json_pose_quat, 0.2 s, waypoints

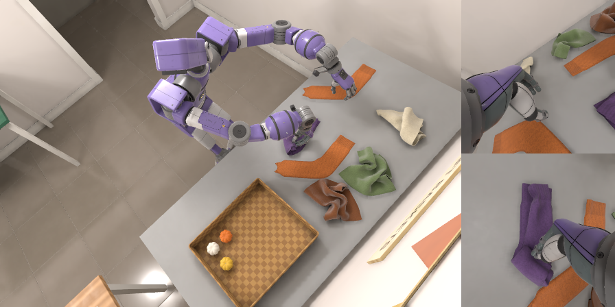R 546 18 30, -40 -48 -78, 50 60 -62, 0, tips 12 45 124, 21 46 124, 2 50 126, -13 47 121. L 656 278 135, 0 1 -100, -99 16 0, 47, tips 15 -16 124, 21 -78 125, 4 -78 125, -13 -78 122. Base. Camera 812 -579 1311, -36 28 -89, 85 49 -19
{"right": {"position": [0.546, 0.018, 0.030], "rotation": [0.111, -0.323, -0.887, 0.311], "gripper": 0.000, "thumb": [0.012, 0.045, 0.124], "index": [0.021, 0.046, 0.124], "middle": [0.002, 0.050, 0.126], "ring": [-0.013, 0.047, 0.121]}, "left": {"position": [0.656, 0.278, 0.135], "rotation": [0.003, -0.649, 0.761, 0.002], "gripper": 0.047, "thumb": [0.015, -0.016, 0.124], "index": [0.021, -0.078, 0.125], "middle": [0.004, -0.078, 0.125], "ring": [-0.013, -0.078, 0.122]}, "base": [0.000, 0.000, 0.000]}

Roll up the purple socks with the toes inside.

{"right": {"position": [0.547, 0.019, 0.028], "rotation": [0.109, -0.324, -0.887, 0.310], "thumb": [0.018, 0.072, 0.110], "index": [0.019, 0.031, 0.117], "middle": [0.005, 0.040, 0.121]}, "left": {"ring": [-0.012, -0.079, 0.122]}}
